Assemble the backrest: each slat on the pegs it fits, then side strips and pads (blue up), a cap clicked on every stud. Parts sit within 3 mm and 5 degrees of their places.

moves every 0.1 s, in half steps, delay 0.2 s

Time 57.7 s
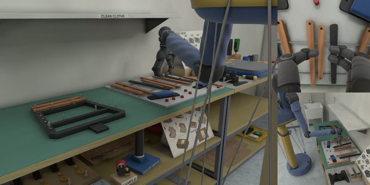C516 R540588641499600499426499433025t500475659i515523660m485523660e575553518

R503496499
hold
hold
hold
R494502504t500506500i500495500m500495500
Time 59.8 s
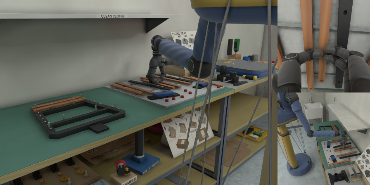C516 R529602652500600500427500432002t500486657i515511659m485510659e570549529

R498480495m500503502
R503476499m500501500
R504478500i500500499
R503486499i500499500
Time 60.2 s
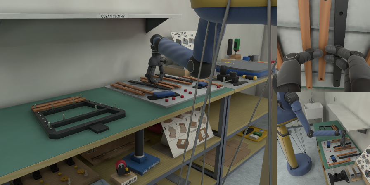C516 R528599651500600500427500432004t500486659i515513661m485513661e570550528

Rm500499500
hold
hold
hold
R502498496t500492500i500508500m500508500
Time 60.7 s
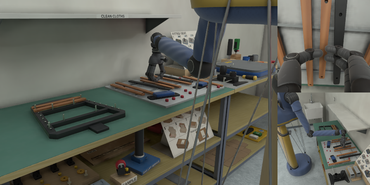C516 R528598652500600500427500432004t500486659i515512660m485512660e569550528

R502502496t500487500i500513500m500513500
R503504499
R503504499t500493500
R501504498
R499506497
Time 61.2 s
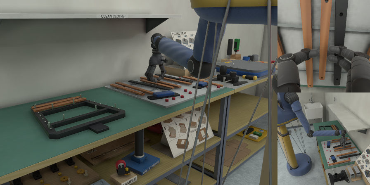C516 R529599652500600500427500432027t500474659i515524661m485524660e570550528

R501504498
R501502498
R501502498
R501504498
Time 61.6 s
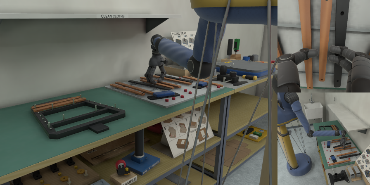C516 R528601652500600500427500432030t500473659i515525661m485525660e569550528

hold
R502500496
hold
hold
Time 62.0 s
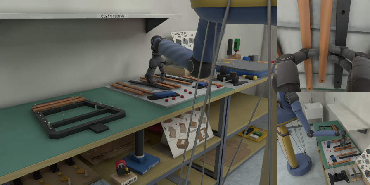C516 R528602652500600500427500432030t500473659i515525661m485525660e569550528

hold
Rt500507500i500494500m500495500
hold
Rm500495500
Rt500503500i500494500m500495500
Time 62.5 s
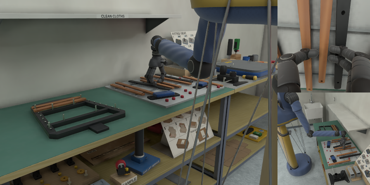C516 R528602652500600500427500432024t500476659i515523661m485523660e570550528

Rt500498499i500499499m500498499
Rt500500498i500498498
Rt500502497i500498498
Ri500498499m500498499
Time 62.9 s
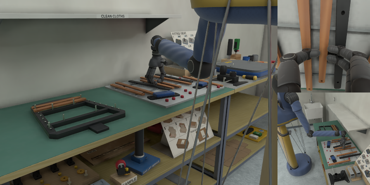C516 R528602652500600500427500432019t500478659i515519661m485519660e569550528

Rt500504499i500496499m500497499
R501494498
hold
R501494498t500505498m500496499
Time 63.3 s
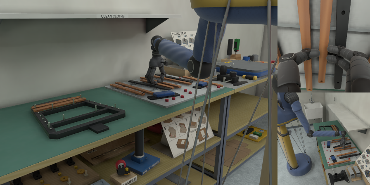C516 R528602652500600500427500432019t500478658i515519660m485519660e569550528

hold
hold
R501480498
R499464497
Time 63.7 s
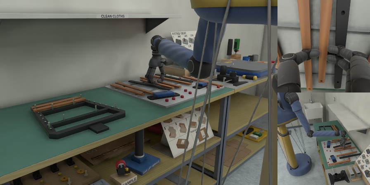C516 R528602652500600500427500432018t500478659i515519660m485519660e569550528

R490450489499502502500
R479444475499508502500
R458456457500518500500e505502494
R440474439500524500500e511504485
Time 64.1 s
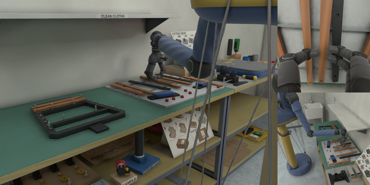C516 R527594650499600500426499433018t500478659i515519660m485519660e569550528

R431488431500528500500e505506480
R428494427500530500500
R424498425497530501500
R424498425497528501500
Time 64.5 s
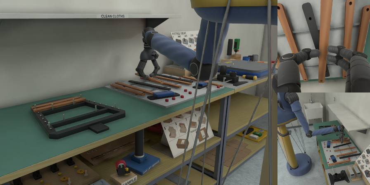C516 R513589637500600501414500449018t500478659i515519660m485519660e571551524

R426498426499528502500
R427498424499530502500
R425496424499530502500
R426496426499530502500
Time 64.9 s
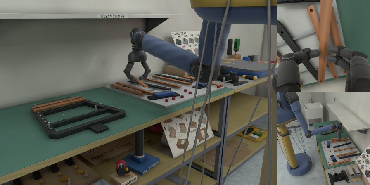C516 R496590621500600500405500469018t500478659i515519660m485519660e572552519

R425496428497530501500e489498506
R425496428497528501500
R423496427499528502500
R424496425499530502500
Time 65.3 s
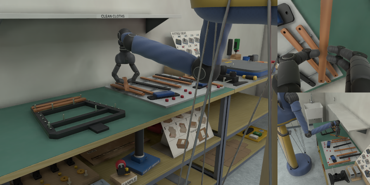C516 R479589605500600500400500492018t500478659i515519660m485519660e572553519

R426494426499530502500
R426496426499530502500
R424496425497530501500
R423496427497528501500
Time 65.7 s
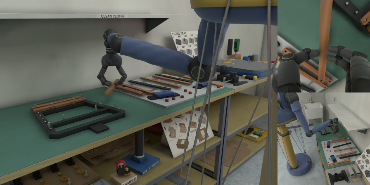C516 R463589589500600501401500515018t500478659i515519660m485519660e568552520

R426496426499528502500
R426496426499530502500e452490504
R426496426499530502500
R423494427499528502500
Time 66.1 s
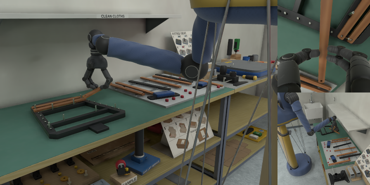C516 R446590572500600500407500537018t500478659i515519660m485519660e560550521

R424496425499528502500
R426494426499530502500
R431494429497528501500
R437498436497524501500
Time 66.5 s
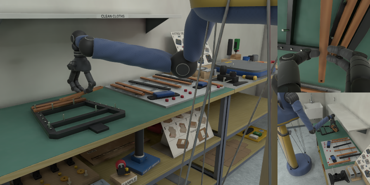C516 R429590557500600501418500557018t500478659i515519660m485519660e549548522

R449502448500520500500
R460504457500516500500
R475508473499510502500
R487510485499506502500
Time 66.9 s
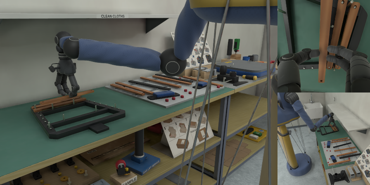C516 R416590544501600500429501571018t500478659i515519660m485519660e537545519

R497506492
hold
hold
hold
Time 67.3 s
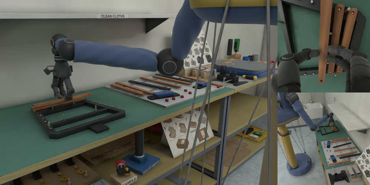C516 R413592541500600499432501574018t500478659i515519660m485519660e533544516

hold
R501508498502500501500
R501520498
R502522496502498501500
R501518498
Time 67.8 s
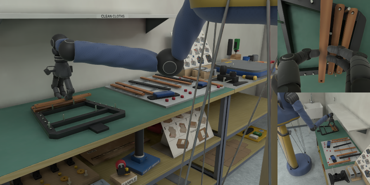C516 R413593541500600500432500574018t500478659i515519660m485519660e534545515

R501514498
R501512498
R501510498
R501508498
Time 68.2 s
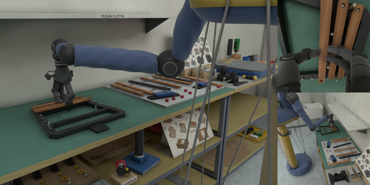C516 R413599541500600500432500573018t500478659i515519660m485519660e534546511

hold
R501498498
hold
hold
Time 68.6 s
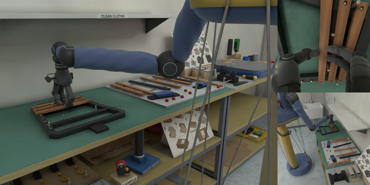C516 R413601541500600500432500573018t500478659i515519660m485519660e534546510

Rt500504498i500497499m500497499
Rt500501500i500499500m500499500
Rt500499500i500501500m500501500
Rt500498500i500503500m500503500
Rt500496500i500504500m500504500
Rt500495500i500505500m500505500
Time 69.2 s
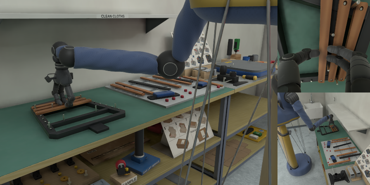C516 R413601541500600501432499573019t500477659i515519660m485519660e534546510

Ri500507500m500507500
Rm500507500
Rt500500499i500506500
Rm500504501
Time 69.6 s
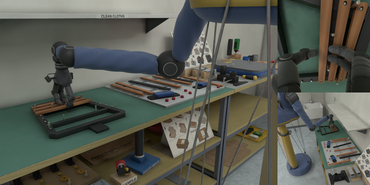C516 R413601541500600501432499573028t500473659i515524660m485524659e534546510

R501496498i500503501m500503501
R501482498m500502501
R504466500i500499501
R515448507500494500500i500498500m500498500
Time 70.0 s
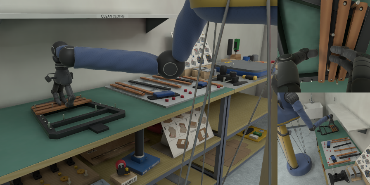C516 R413600541500600501432499573033t500473658i515528660m485528660e534546510

R526440516500486500500i500497500e514494546
R542454533500478500500e528500539
R557476544499470497500e542510519
R566492548499464497500m500499500e550514506
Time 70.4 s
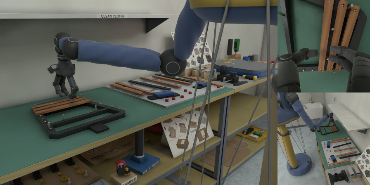C516 R416590544499600501426498568031t500473658i515526660m485527660e537545518

R569496551500462500500
R570498550500462500500
R568498549501464498500
R567498551501464498500
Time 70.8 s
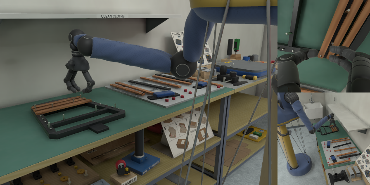C516 R431588556499600500411499545030t500473658i515525660m485526660e548548521

R569498552501464498500
R567498551502464501500
R567496551502464501500
R570498550501464498500e535506496
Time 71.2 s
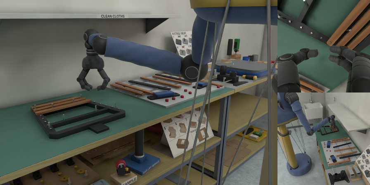C516 R446588567499600500402499519030t500473658i515525660m485526660e559551519

R569498551501464498500
R566498552503464499500
R567498551503464499500
R568498549501462498500
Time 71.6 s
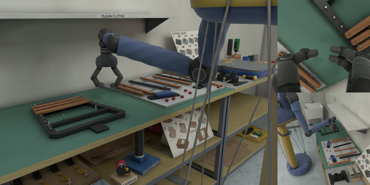C516 R461588579499600500400499490030t500473658i515525660m485526660e568553515

R567496551501464498500
R567496551503464499500
R567498551503464499500
R562498546501466498500
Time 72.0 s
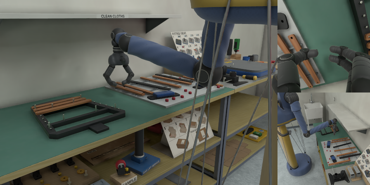C516 R476588591499600500407499463030t500473658i515525660m485526660e572554511

R557496544501468498500
R548496535501474498500
R538496528503480499500
R528496520503486499500e506500507
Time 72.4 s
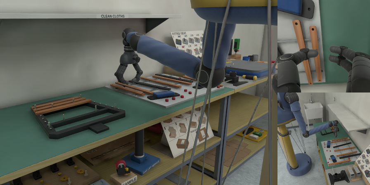C516 R489588601499600499420499440030t500473658i515525660m485526660e574555508

R519496511501492498500e505498509
R509498504500496500500e499498506
Re498500504
hold
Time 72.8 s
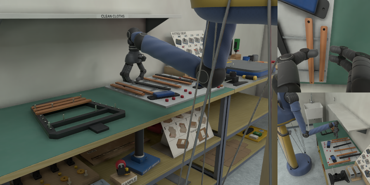C516 R494588606500600500426500433030t500473658i515525660m485526660e575555508

hold
hold
R492502507
R483510518
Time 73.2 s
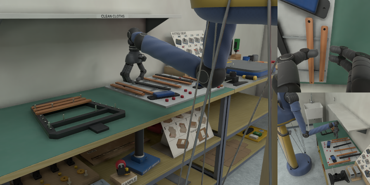C516 R494589606499600500426499433030t500473658i515525660m485526660e575555508

R471518530
R463526538
R462528540
R465526537503500499500
